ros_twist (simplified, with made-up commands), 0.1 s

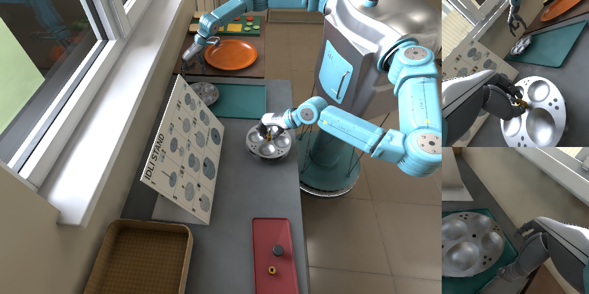R 698 -242 77, -1 16 -99, 99 11 1, 49, tips 16 0 124, 21 93 125, 6 34 76. L 494 201 86, 4 -3 -100, -76 65 -5, 12, tips 15 -32 124, 24 -60 125, 6 -59 126. Base. Camera 780 745 810, -11 -59 -80, -97 23 -3

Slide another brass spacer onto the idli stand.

right_twist: {linear: {x: 0.000, y: 0.000, z: 0.000}, angular: {x: 0.00, y: 0.00, z: 0.00}}
right_gripper: {position: 0.048}
right_thumb: {thumb_x: 0.000, thumb_y: 0.000, thumb_z: 0.000}
right_index: {index_x: 0.000, index_y: 0.000, index_z: 0.000}
right_middle: {middle_x: 0.000, middle_y: 0.000, middle_z: 0.000}
left_twist: {linear: {x: 0.001, y: 0.001, z: 0.005}, angular: {x: 0.00, y: 0.00, z: 0.00}}
left_gripper: {position: 0.015}
left_thumb: {thumb_x: 0.000, thumb_y: 0.017, thumb_z: 0.001}
left_index: {index_x: 0.002, index_y: -0.015, index_z: 0.000}
left_middle: {middle_x: 0.000, middle_y: -0.016, middle_z: 0.002}
cmd_vel: {linear: {x: 0.000, y: 0.000}, angular: {z: 0.00}}
